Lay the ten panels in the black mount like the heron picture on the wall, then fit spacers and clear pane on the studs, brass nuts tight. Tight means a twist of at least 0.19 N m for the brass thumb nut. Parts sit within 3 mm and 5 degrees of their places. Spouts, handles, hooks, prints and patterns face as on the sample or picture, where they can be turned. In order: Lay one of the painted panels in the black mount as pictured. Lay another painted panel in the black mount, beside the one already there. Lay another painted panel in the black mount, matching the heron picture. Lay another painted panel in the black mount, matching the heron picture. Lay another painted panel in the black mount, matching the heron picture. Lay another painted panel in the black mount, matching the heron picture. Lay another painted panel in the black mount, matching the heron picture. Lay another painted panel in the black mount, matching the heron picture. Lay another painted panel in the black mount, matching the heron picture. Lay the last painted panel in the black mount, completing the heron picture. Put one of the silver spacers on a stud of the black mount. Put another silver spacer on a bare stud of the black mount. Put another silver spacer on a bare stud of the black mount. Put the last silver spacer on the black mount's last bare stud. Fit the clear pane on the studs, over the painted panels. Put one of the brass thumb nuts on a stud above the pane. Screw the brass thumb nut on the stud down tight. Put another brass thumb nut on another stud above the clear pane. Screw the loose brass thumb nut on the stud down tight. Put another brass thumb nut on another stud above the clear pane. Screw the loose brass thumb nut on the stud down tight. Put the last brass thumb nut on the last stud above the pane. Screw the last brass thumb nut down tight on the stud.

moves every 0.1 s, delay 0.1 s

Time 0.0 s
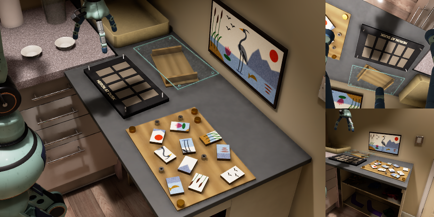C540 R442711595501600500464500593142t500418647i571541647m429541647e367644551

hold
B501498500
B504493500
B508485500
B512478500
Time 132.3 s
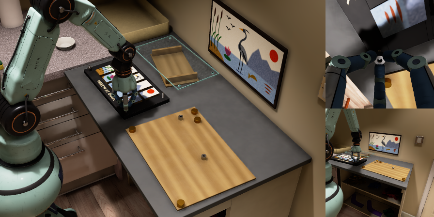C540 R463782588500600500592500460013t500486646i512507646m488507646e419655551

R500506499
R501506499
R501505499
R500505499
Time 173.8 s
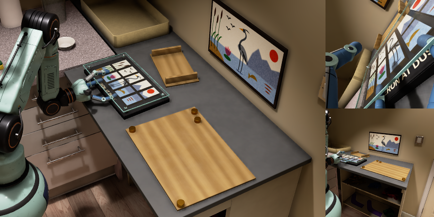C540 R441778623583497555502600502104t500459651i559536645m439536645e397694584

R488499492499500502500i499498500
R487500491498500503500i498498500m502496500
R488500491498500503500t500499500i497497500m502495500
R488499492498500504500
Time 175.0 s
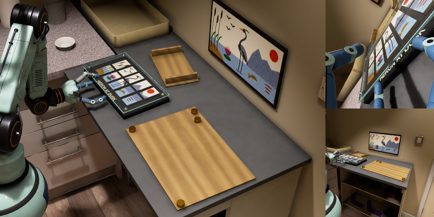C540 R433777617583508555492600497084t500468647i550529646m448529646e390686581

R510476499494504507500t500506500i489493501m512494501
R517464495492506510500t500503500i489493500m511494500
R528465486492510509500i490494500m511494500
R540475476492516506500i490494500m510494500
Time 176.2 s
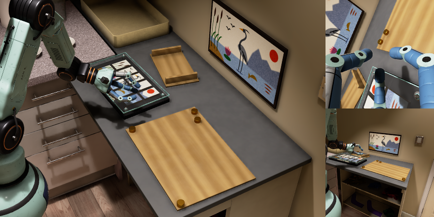C540 R475760580593533485466593490031t500479646i521512645m479512645e403662551

R526499446496525507500i502502502m498501502
R523500444497526508500
R518500444499526510500
R515501442501528511500t500499500
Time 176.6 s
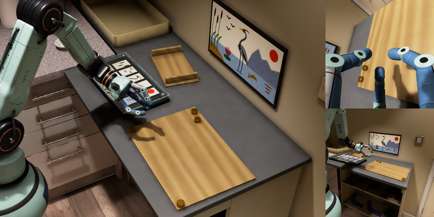C540 R485759555577542451453588501031t500477647i520512646m479512646e410662546

R511502441503529513500
R508505441506530515500
R507510441512531516500
R506517443516532515500
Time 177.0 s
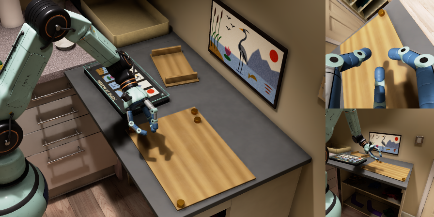C540 R489763526533562429442572537032t500476647i520512646m479512646e420662534

R508521447520532513500
R512523451524532511500
R518520453528530505500
R525516452530529500500
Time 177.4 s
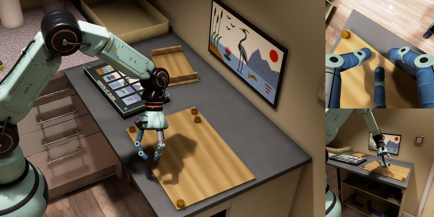C540 R492772507495584446456547577032t500476647i520512646m479512646e429665524

R531509451529527494500
R535504450526524490500
R533503453521520488500
R528508458516516488500
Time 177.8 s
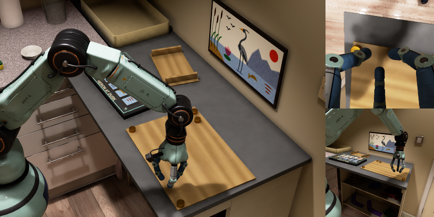C540 R507776484493599492497508600032t500476647i520512646m479512646e438670500

R518513473509510492500
R507515489503504496500
R501512499
hold
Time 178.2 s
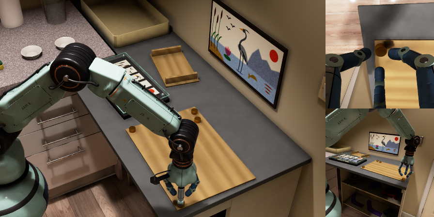C540 R513781477500600500506500600032t500476647i520512646m479512646e441673494

R499501501
hold
hold
R500505501
R501513502
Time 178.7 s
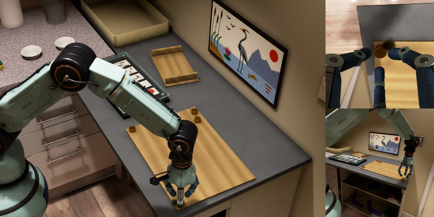C540 R512781477500600500506500600032t500476647i520512646m479512646e441674494

R501517502
R501517502
R500512501
hold
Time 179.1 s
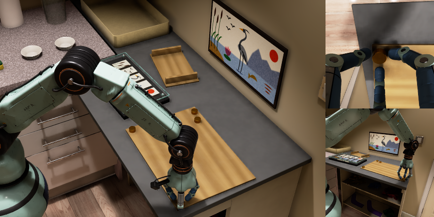C540 R513788477500600500506500600032t500476647i520512646m479512646e443676494

hold
R500500500t500503500i499499500m502499500
Rt500505500i496497500m504498500
Rt500505500
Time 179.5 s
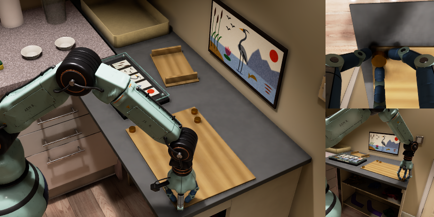C540 R513789477500600500506500600030t500478647i520512646m480511646e444677494

Rt500505500i496497500m504498500
Rt500505500i496498500m504498500
Rt500500499i498499500m500499500
Rt500504498i496497498m504497498
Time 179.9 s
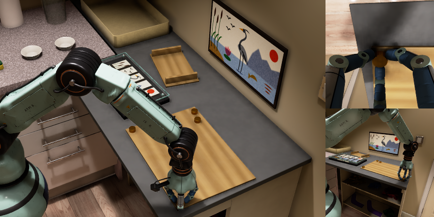C540 R513789477500600500506500600022t500482647i516510647m483510647e444677494

Rt500507496i491495495m509494495
Rt500511495i488493493m513493493
hold
hold
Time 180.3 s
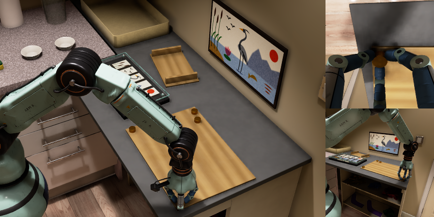C540 R513789477500600500506500600020t500483646i515509646m484509646e444677494

R500492500t500509496m511493494
R499483501500499500500
R496472509500495500500
R492466519501490500500
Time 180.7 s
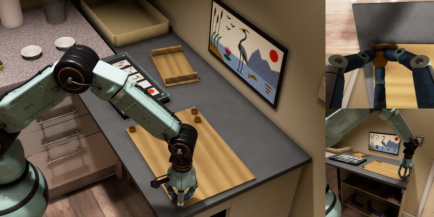C540 R512782479500600500503500600019t500483646i515509646m484509646e441673496

R485475534501481500500
R479489547500474501500
R477497553500471501500
R477499553500471500500
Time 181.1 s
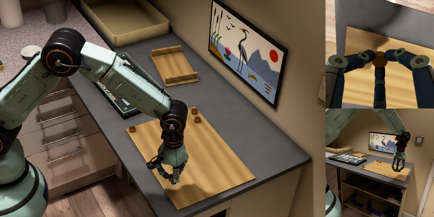C540 R504775497500600500468500595019t500483646i515509646m484509646e432665504

R476500554501471500500
R476500553501471500500
R476500554500470501500
R477499553500471501500
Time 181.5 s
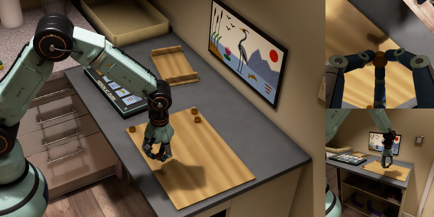C540 R495775518500600500434500575019t500483646i515509646m484509646e427661511

R477500553501471500500
R476500554501471500500
R476500553501471501500
R476500553501471501500
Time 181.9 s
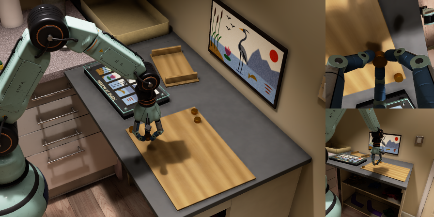C540 R483775545500600499406500535019t500483646i515509646m484509646e420658522

R477500554501470500500
R477499554501470500500
R477500553501471501500
R477500553501471501500
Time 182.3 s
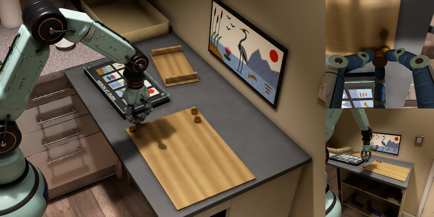C540 R474775565500600499400500496019t500483646i515509646m484509646e418659528

R478501550501473500500
R480503545501476500500
R486506530501483501500
R493509517500490501500
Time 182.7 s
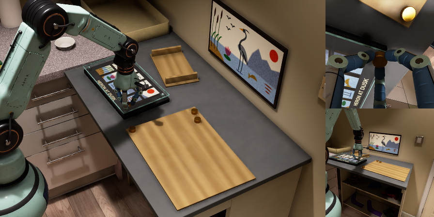C540 R464777587500600499410499456019t500483646i515509646m484509646e416662539

R498506506
R500502501501500500500
hold
Ri489495494m510492494
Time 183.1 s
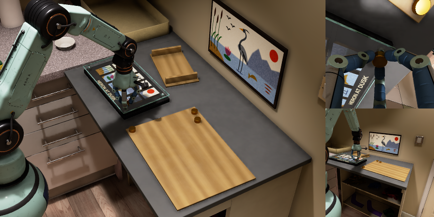C540 R464778589500600500412500453019t500483646i515509646m484509646e416663540

R500500500
R499501499
R499502499500500499500
R500503499i490494495m512494494
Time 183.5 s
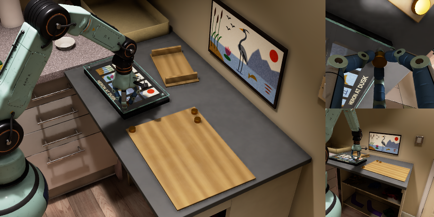C540 R464779588500600500411500453019t500483646i514509645m483508646e416662540

R500504499
R500505499
R500505500
R500505500
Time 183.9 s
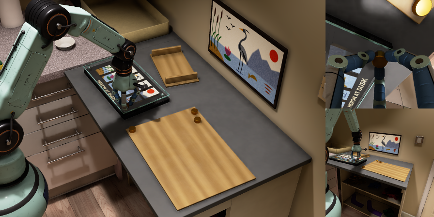C540 R464781588500600500411500453019t500483646i515509645m484509646e417663540

R500505500
R500503500
R500499500
hold
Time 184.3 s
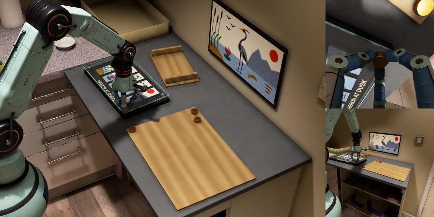C540 R464781588500600500411500453019t500483646i515509645m484509646e417663541

hold
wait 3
R500501500500511500500
R500502500500525500500
R500501500500539500500
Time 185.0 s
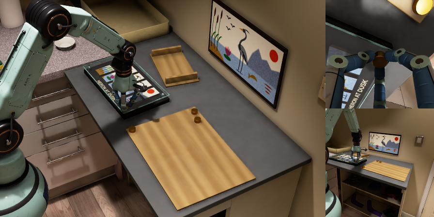C540 R464781588500600500407500464019t500483646i515509646m484510646e417663541

R500501500500551500500
R501501500499556500500
R501501500499556500500
R500501500500557500500
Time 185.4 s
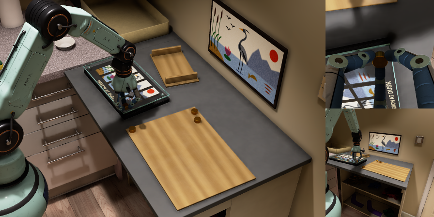C540 R464781588500600500407500537019t500483646i515509646m485510646e417663541

R500501500500557500500
R501501500499556500500
R501501500499556500500
R501501500500557499500
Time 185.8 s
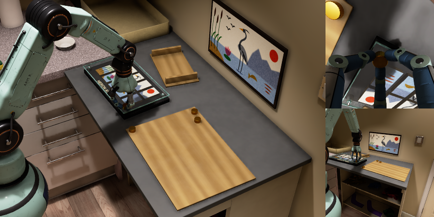C540 R463781588500600500467500594019t500483646i516509646m485510645e417664541

R501501500500557499500m509491495
R501501500500557500500
R501501500500557500500
R501501500500556500500
